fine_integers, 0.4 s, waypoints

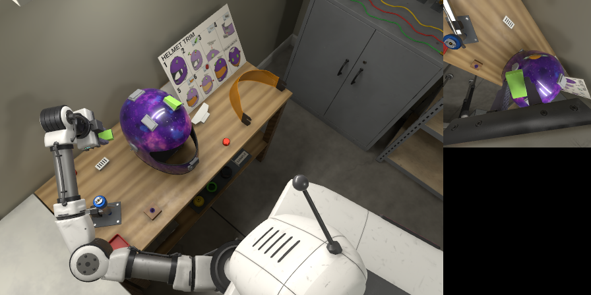R 800 -142 1107, -4 -37 -93, 72 -66 23, 31. Base. Camera 260 133 2083, 19 -41 -89, -86 -51 5
80050,-14220,110727,25813,10884,-2596,3095,0,0,0

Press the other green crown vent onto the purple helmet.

75682,-18298,111218,26802,4669,-2537,0,-4,-26,0
